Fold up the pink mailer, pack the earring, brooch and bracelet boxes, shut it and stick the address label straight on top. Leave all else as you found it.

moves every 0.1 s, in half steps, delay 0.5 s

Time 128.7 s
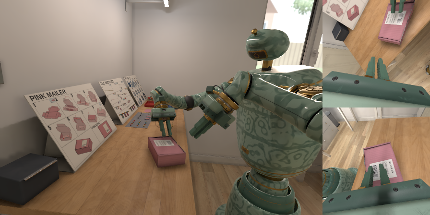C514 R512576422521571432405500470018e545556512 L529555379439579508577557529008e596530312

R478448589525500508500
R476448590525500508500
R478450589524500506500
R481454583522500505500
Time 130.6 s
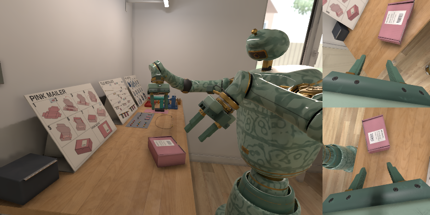C514 R502555458513591460405500470060e543531529 L529555378439579508577557529060e596530312

done
